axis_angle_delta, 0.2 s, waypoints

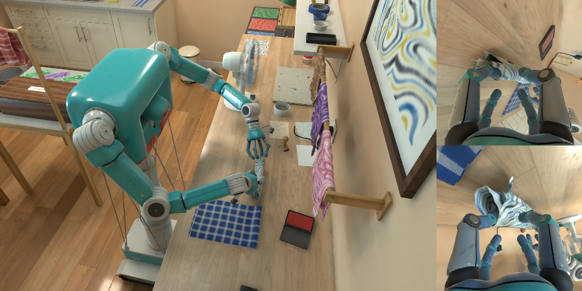R 544 -52 991, 30 67 -68, -28 74 61, 44, tips 0 -29 123, 29 0 123, 0 29 123, -29 0 123. L 539 110 995, 33 -65 -69, 91 1 42, 44, tips 0 28 123, 29 0 123, 0 -29 123, -28 0 123. Base. Camera 582 -909 2011, -16 71 -69, 98 22 -1

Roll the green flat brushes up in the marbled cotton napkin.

right position: -0.3 0.5 -0.2; rotation: 0.85 -0.05 0.53 0.8; gripper: 2.9; thumb: 0.0 0.8 -0.2; index: 0.0 0.0 0.0; middle: 0.0 0.0 0.0; ring: 0.0 0.0 0.0
left position: -0.4 -0.6 -0.1; rotation: -0.88 -0.06 -0.46 1.0; thumb: 0.0 0.0 0.0; index: -1.4 0.0 -0.5; middle: 0.0 0.0 0.0; ring: 0.0 0.0 0.0
base: 0.0 0.0 0.0
